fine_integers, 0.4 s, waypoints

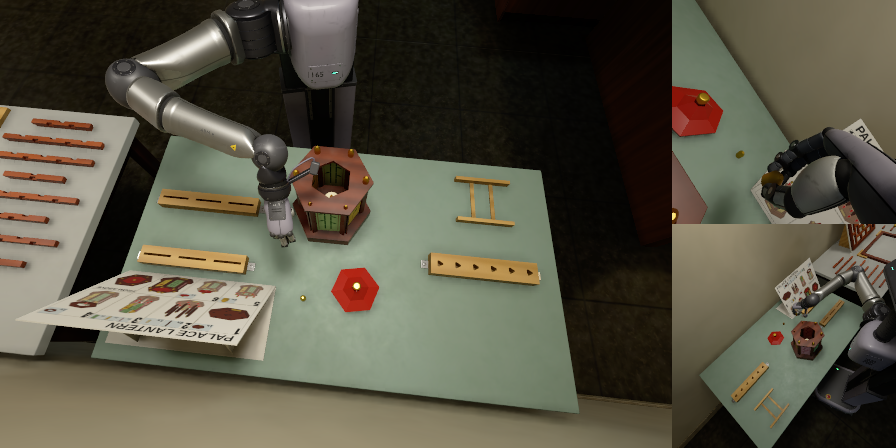R 505 -142 203, 3 0 -100, 100 -8 3, 8, tips 13 28 104, 20 49 105, 5 48 105, -9 36 47. Base. Camera 747 -78 865, -35 6 -93, 15 99 1
50498,-14232,20257,22941,21141,372,762,1257,2812,10416,1990,4895,10535,478,4773,10503,-869,3591,4697,0,0,0

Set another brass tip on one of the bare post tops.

46998,-3636,24433,22983,21133,340,0,1354,4097,10021,1877,4288,10330,478,4168,10299,-867,3597,4683,-9,22,0
